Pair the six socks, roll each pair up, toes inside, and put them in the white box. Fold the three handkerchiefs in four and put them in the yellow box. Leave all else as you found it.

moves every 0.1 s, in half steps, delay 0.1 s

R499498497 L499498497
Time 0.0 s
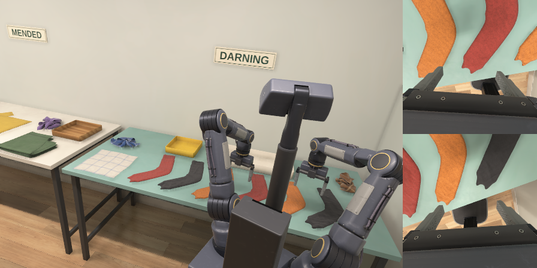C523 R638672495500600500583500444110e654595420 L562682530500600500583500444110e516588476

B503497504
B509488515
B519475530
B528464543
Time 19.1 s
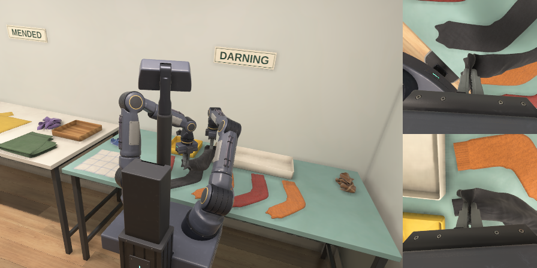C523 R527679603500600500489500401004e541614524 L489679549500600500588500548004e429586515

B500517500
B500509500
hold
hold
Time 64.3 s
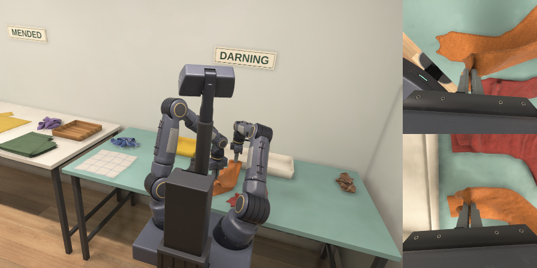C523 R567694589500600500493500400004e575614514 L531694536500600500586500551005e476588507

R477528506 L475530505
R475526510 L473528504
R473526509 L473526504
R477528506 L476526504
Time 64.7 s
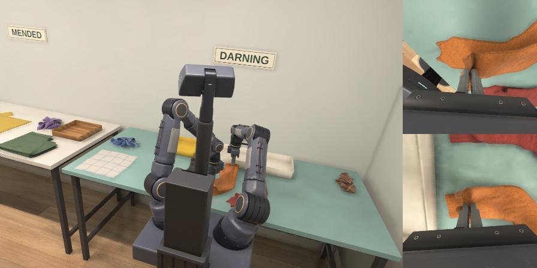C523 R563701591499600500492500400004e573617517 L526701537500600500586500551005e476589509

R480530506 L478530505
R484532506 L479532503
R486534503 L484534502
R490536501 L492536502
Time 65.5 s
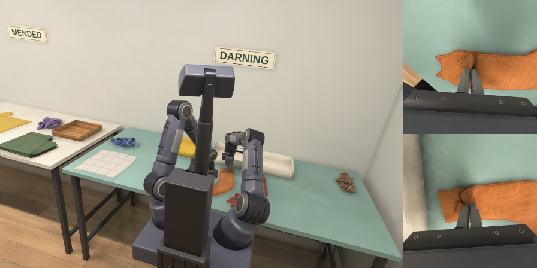C523 R556715592499600500492500400004e569624522 L521715539500600500586500551005e482592515

hold
L499498497
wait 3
R499500497
R499502497 L499502497
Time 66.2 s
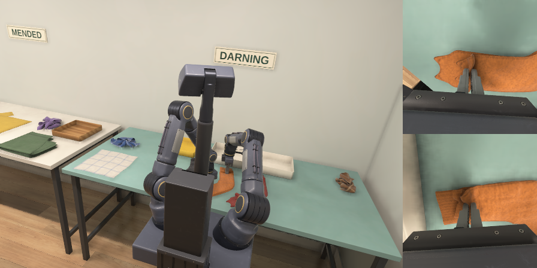C523 R556716592499600500492500400004e569624522 L521716539500600500586500551005e482593516

R501504498
hold
L500500500
R499502497
hold
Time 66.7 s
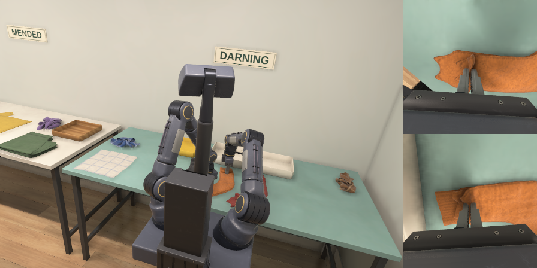C523 R556717592499600500492500400004e569624522 L521716539500600500586500551005e483593516

hold
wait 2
R500502500498500499538 L498500496500500500539
R500502507 L490500493
R502502516 L483500489
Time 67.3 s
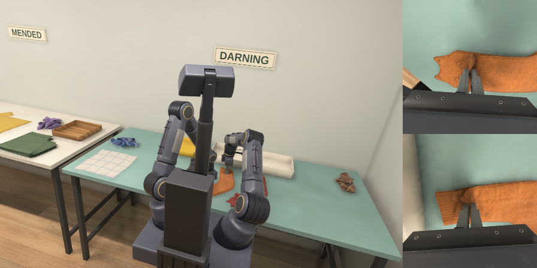C523 R556717593500600500492500400004e569625522 L520716539500600500586500551005e483593516

R503500521 L480500487
R503500521 L482500488
R500500514 L487500491
hold
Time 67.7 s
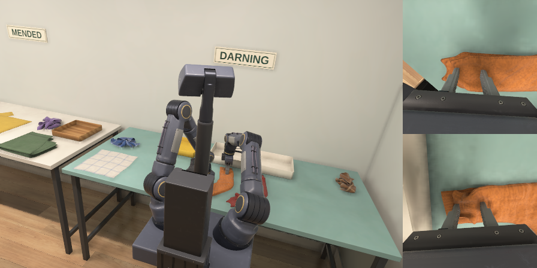C523 R557717597500600499492499400041e568629525 L516717537500600500586500551044e481592515

hold
hold
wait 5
R499474497 L499470497
R499450497 L499442497
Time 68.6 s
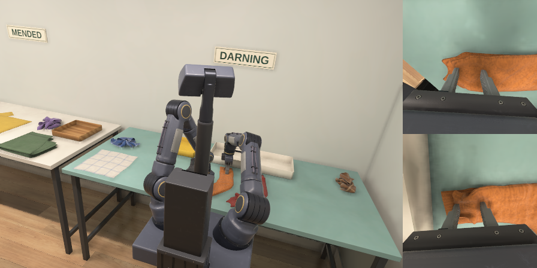C523 R557717597500600499492499400041e568630525 L516716537500600500586500551044e480592515

R499444497503494499500 L501432498503500499500
R499456497502488501500 L498440499503500499500
R501470491500480500500 L490450505505498496500
R500480486500470500500 L480458508506498494500
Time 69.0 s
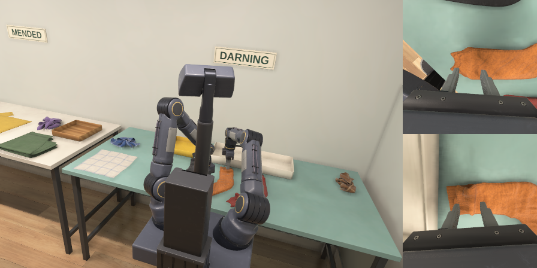C523 R557707597500600500498500400042e568625523 L516703537501600501586499551044e472588508

R496484476500464500500 L466466511506496494500
R498486470500464500500 L456466516506496494500
R499486466500466500500 L446468520506496494500
R498488463500468500500 L443468522506498494500
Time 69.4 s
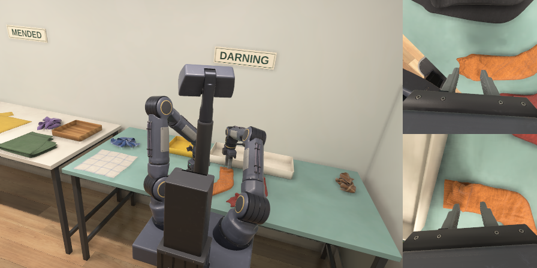C523 R557704592500600500522500403042e570620520 L508696540505600506584493553044e460585502

R496490462501468498500 L440470523506498494500
R495490461500470500500 L440472523505496496500
R493490460500470500500 L440472523505496496500
R493492460500470500500 L441472524506498494500
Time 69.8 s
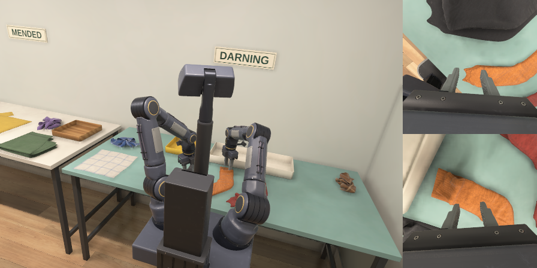C523 R556702585500600501544501410042e573614514 L496690545509599510583487555044e447585495

R489494459500468500500 L440472525506498494500
R486496460500466500500 L442472527508496495500
R484496463500466500500 L451472523508496495500
R482496462500464500500 L460474521506498494500
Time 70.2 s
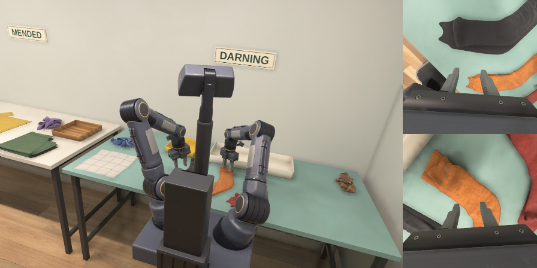C523 R553701577500600501564501423042e575609509 L484684551513598515581481556044e438587488

R480498465500464500500 L467478517505498496500
R479500467500466500500 L476482515504498498500
R477500466500466500500 L478484512505498496500
R475498465500464500500 L478484512505498496500
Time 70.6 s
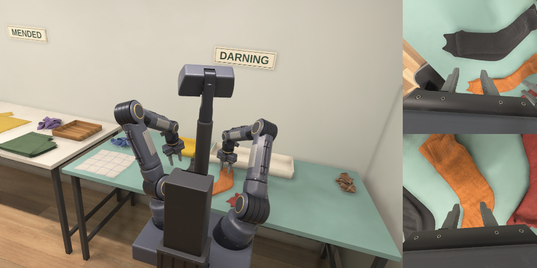C523 R549701570500600501581501441042e576606506 L477680554516597518580477556044e434588483

R474500464500464500500e508494491 L478484512505498496500
R473500465500466500500 L480484513505500496500
R471500464500464500500 L478484512505500496500
R469500463500464500500 L479484510505498496500
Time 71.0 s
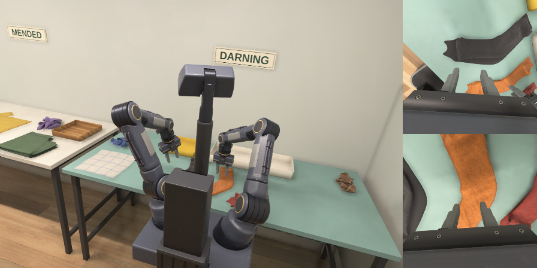C523 R543701563500600501593500464042e578604503 L472677557519596521578472555044e432588480

R467500462500466500500 L479486510503498495500
R467500462500466500500 L478484512503498495500
R466502461500464500500 L478484512505498496500
R463502461500464500500 L481484511505498496500
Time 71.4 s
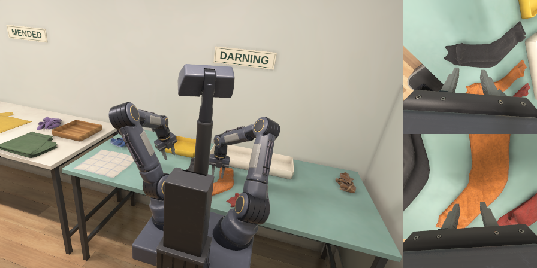C523 R536701555500600501599500489042e577602501 L468674560522595524577468556044e431589478

R461502460498464499500 L481486511
R460504459498464499500 L480484513505500496500
R459506461500464500500 L481484511505500496500
R457506460500464500500 L481484511505498496500
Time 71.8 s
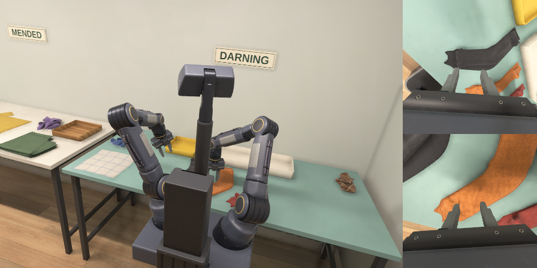C523 R528702547500600500599500515042e575601501 L463671563524593527575464555044e430589476

R454506460500466500500 L482486512505498496500
R454506460500466500500 L482486512505498496500
R452506459500464500500 L481484511505498496500
R453506462500466500500 L483486511505498496500
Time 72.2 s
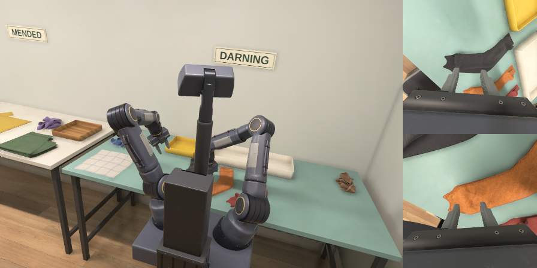C523 R518704539500600501592499540042e571601501 L459669566527592530574460555044e430589475

R470504476500480500500 L488490507
R489502491
hold
hold
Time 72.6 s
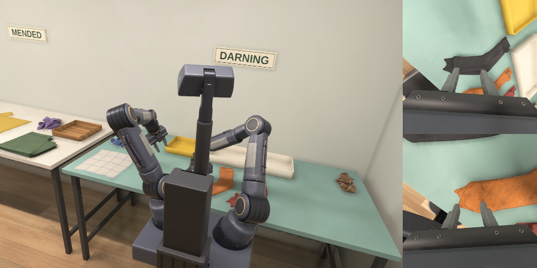C523 R513705535501600500586499551042e568601502 L457667567528591532572458555044e429590475

hold
hold
R502498497 L504498498
R504498498
hold
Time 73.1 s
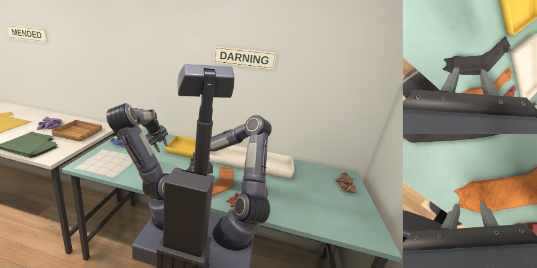C523 R513705535500600500586499551042e568601502 L457667567528591532572458555044e429590475

L502498497
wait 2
R503510499500498500500
R506520502
R508526503
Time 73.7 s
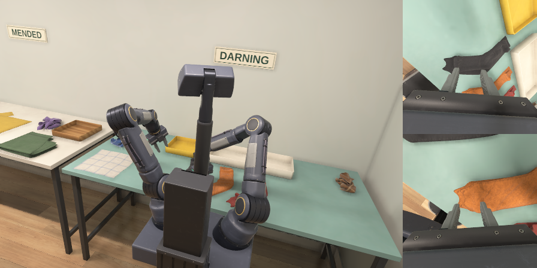C523 R513705536500600501586499551042e568601503 L458667567528591532573458555044e429590475

R508526503e506514516
R509526501e506516516
R509526501e503514514
R508524503e500510512
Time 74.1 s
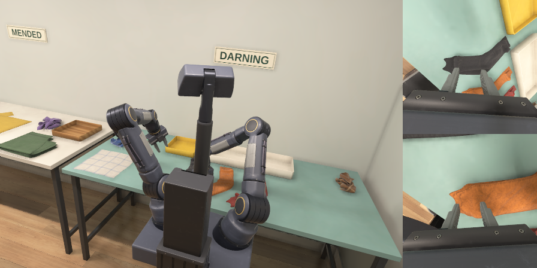C523 R515711537500600500586500551042e568604506 L458667567528591532573458555044e429590475

R508524503499500502500e498510513
R506514502
hold
R501500498
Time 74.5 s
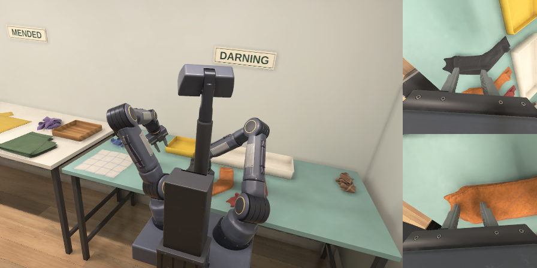C523 R516716537500600500586500551042e568606508 L458667567528591532573458555044e429589475

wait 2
R499500497
R499504497
R501506498
R501504498
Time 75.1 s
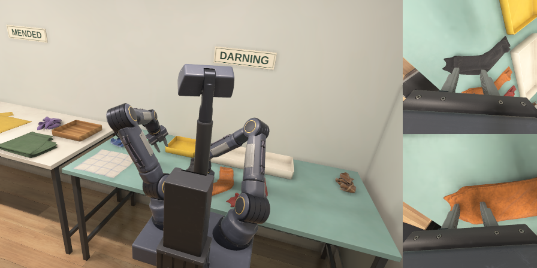C523 R516716537500600500586500552042e568606508 L458667567528591532573458555044e429589475

R501504498
hold
hold
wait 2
R501502498502500501497
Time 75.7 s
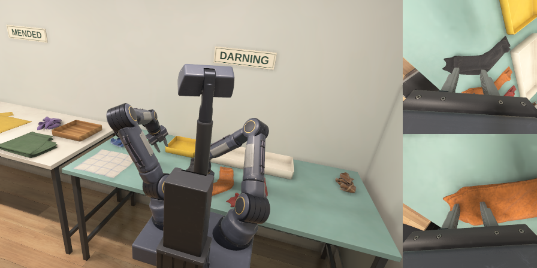C523 R516717537500600500586500552042e568606509 L458667567528591532573458555044e429589475

R504502498
hold
R504504501500500500496
R506504502500500500508
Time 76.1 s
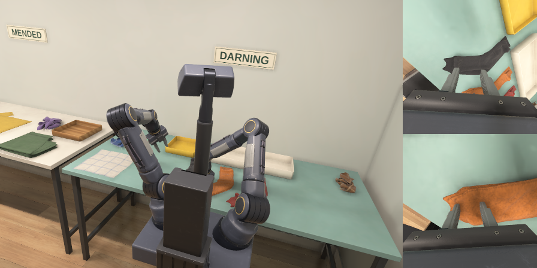C523 R516717538500600501586500552038e568606508 L457667567528591532573458555044e429589475

R507502500500500500497
hold
R506504499
R506504499
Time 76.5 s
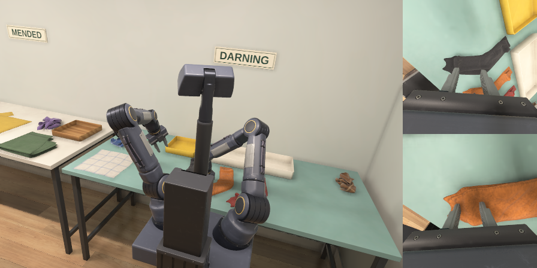C523 R517717538500600501586500552039e568606508 L457667567528591532573458555044e429589475

R507504500
R507504500500500500497
hold
R506504499498500499497
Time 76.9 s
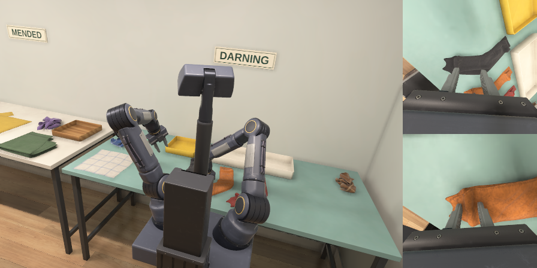C523 R518717538500600501586500552031e569606508 L457667567528591532573458555044e429589475

R507502500
R506504499499500502497
R506504499
R506504499500500500497
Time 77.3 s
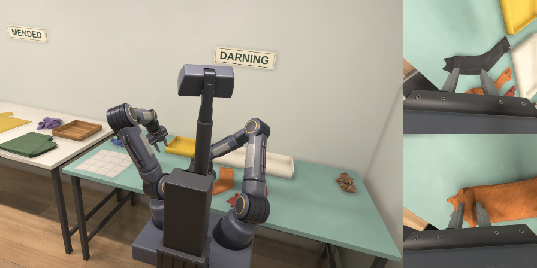C523 R518717539499600500586500552026e569607509 L458667567528591532573458555044e429589475

R507504500
R506504499500500500497
R507504500
R506504499500500500497
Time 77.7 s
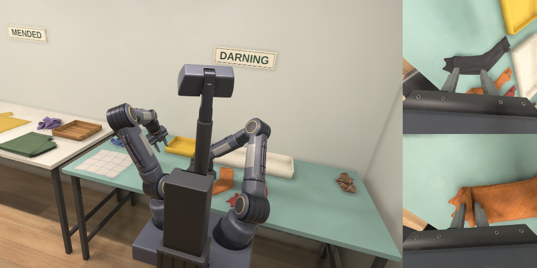C523 R519717539499600500586500552020e570607508 L458667567528591532573458555044e429589475

hold
R504504498500500500497
hold
R502504497500500500497
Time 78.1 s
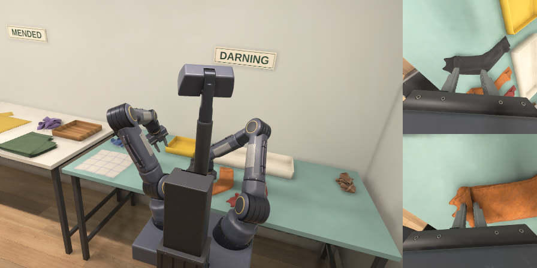C523 R520717540499600501586500552014e570607508 L458667567528591532573458555044e429589475

hold
R502504497498500499497
hold
R502504497500500500497
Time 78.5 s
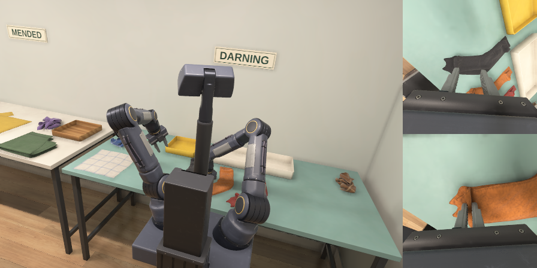C523 R520717540500600500586500552008e570607508 L458667567528591532573458555044e429589475

hold
hold
hold
R502502497
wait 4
R501480498
R502462497
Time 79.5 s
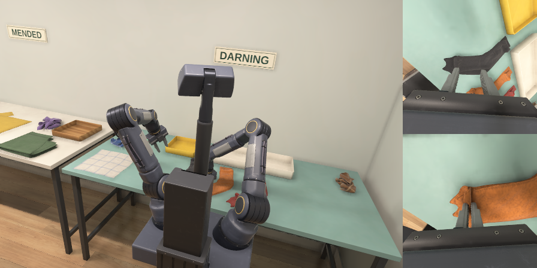C523 R520717540500600501586500552005e570606508 L458667567528591532573458555044e429589475

R504450498501498498500
R507450500502496497500
R514450507504494498500
R521454511504492498500
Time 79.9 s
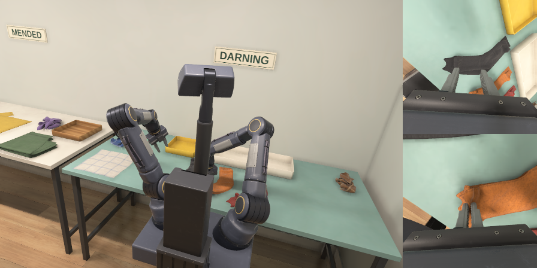C523 R520708540501600501585499553005e572603504 L458667567528591532573458555044e429589475

R526458515503492495500
R529460514503492495500
R531462515502494497500
R532462516504494498500
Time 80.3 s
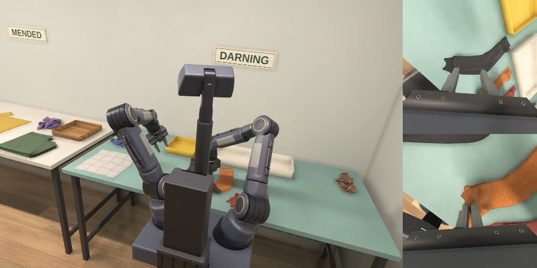C523 R525699543503600504582495558005e576600499 L458667567528591532573458555044e429589475

R534462517504494498500
R532466516504494498500
R522478510
R508492503
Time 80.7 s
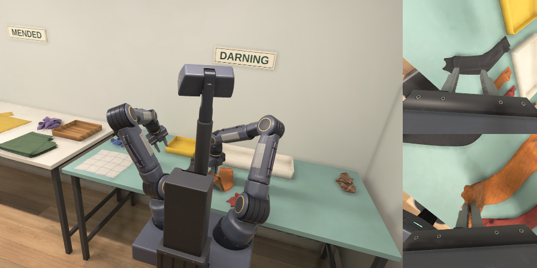C523 R532692547504600506579493561005e580598495 L458667567528591532573458555044e429589475

hold
R499500497501500498500
hold
hold
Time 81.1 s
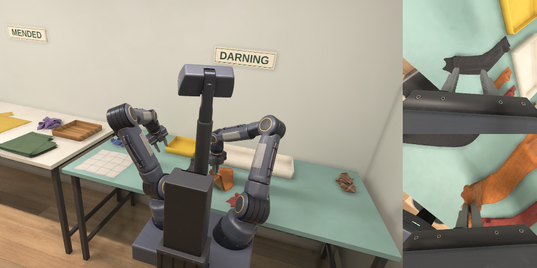C523 R533691547505600507579492561005e580597495 L458667567528591532573458555044e429589475

R513482509503492499500
R525464521507486497500
R530454524509484497500
R530454524511484498500
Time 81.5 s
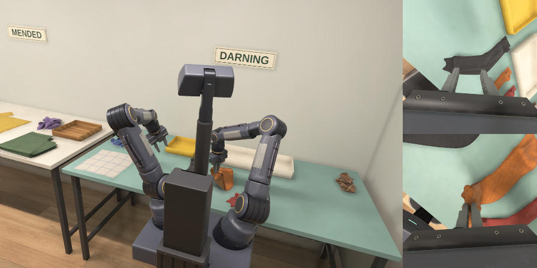C523 R535688549506599509576490565005e581597493 L458667567528591532573458555044e429589475

R527454525511482498500
R525454524509482497500
R527452525509482497500
R527454525509482497500
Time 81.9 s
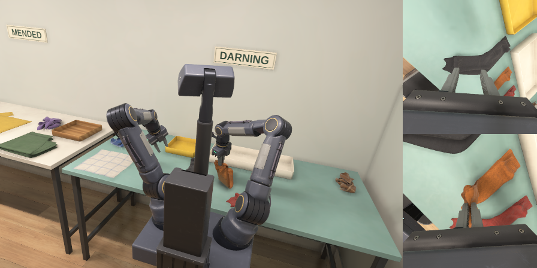C523 R540678555506598517567483572005e584595488 L458667567528591532573458555044e429589475

R525454524511482498500
R522452524511482498500
R520450525511482498500
R520450525511482498500
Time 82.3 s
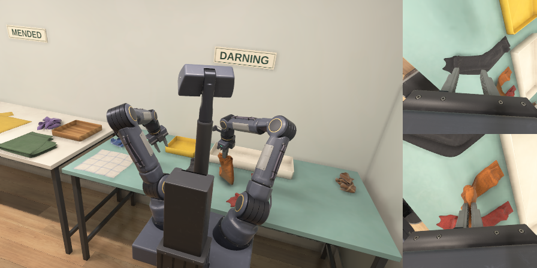C523 R545669560505597525557477579005e587594484 L458667567528591532573458555044e429589475

R521452523511480498500
R519448522512480496500
R516450523512480496500e513502492
R515450522512478496500
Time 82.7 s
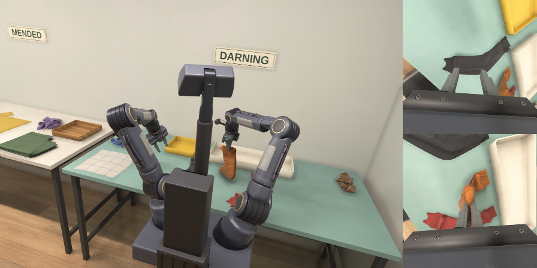C523 R549658566503594533545470584005e589593481 L458667567528591532573458555044e429589475

R513452520512476496500
R511454519512474496500
R510456518515472495500
R507456519515470495500
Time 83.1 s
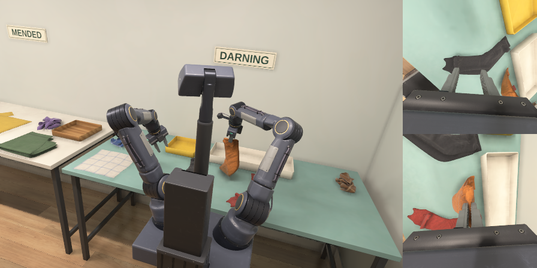C523 R552649571499591541529461587005e592593479 L458667567528591532573458555044e429590475

R505456518515472495500
R505456518513472494500
R505458518513472494500
R503456517515470495500
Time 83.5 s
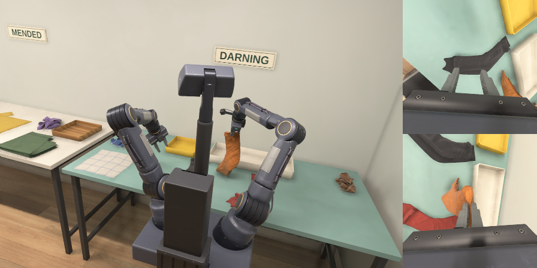C523 R553640575493587549509452587005e594593477 L458667567528591532573458555044e429590475

R502458516514472497500
R502456516514472497500
R499458516515472495500
R497458515515472495500
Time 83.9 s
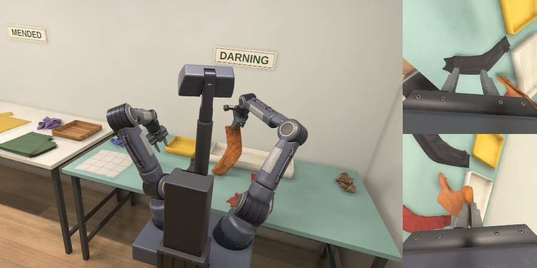C523 R554631579485582555490443582005e596594477 L458667567528591532573458555044e429590475

R498458513513472494500
R497460512512474496500
R497474508508482498500
hold
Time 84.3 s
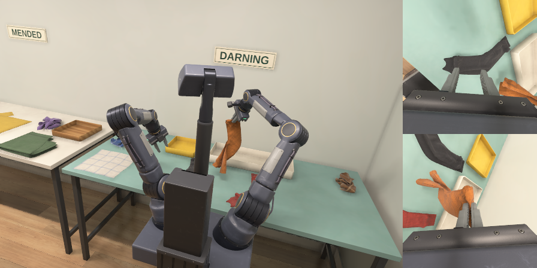C523 R553623582476577559473437572005e597595478 L458667567528591532573458555044e429590475

hold
hold
hold
hold
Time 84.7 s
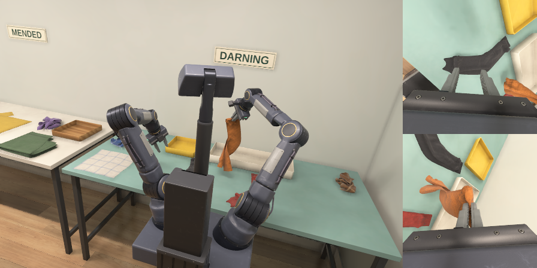C523 R553622583474577559470436571005e598596478 L458667567528591532573458555044e429590475

R498498496
hold
hold
hold
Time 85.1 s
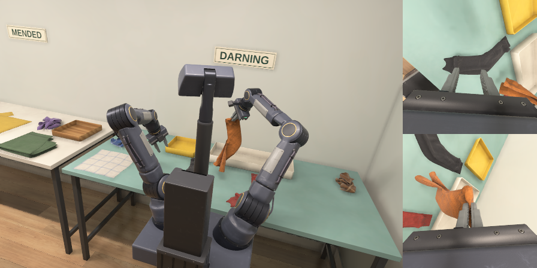C523 R553621583474577559470436571005e598596478 L458667567528591532573458555044e429590475

hold
hold
hold
hold
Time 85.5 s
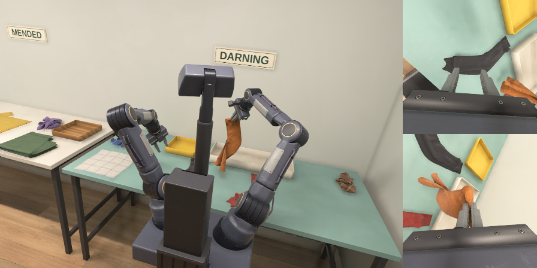C523 R553621583474577559470436571005e598596478 L458667567528591532573458555044e429590475

hold
hold
hold
hold
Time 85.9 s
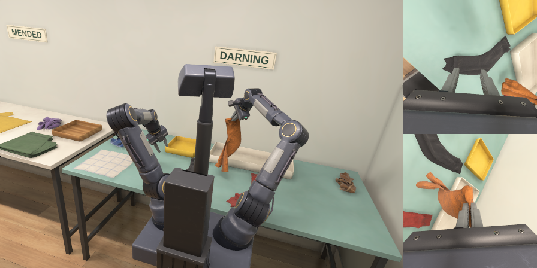C523 R553621583474577559470436571005e598596478 L458667567528591532573458555044e429590475

hold
hold
L504498498498500499500
L510498499498498496500
